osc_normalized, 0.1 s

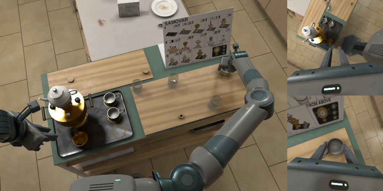R 621 -783 42, 29 -17 -94, -49 -87 0, 68. L 354 148 497, 14 -20 -97, -82 -58 0, 26. Base. Camera 52 -95 1294, 40 -12 -91, -29 -96 0

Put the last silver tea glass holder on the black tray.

[0.003, 0.004, 0.006, 0.005, 0.002, 0.008, 0.12, 0.000, 0.000, 0.000, 0.000, 0.000, 0.000, 0.59, 0.000, 0.000, 0.000]
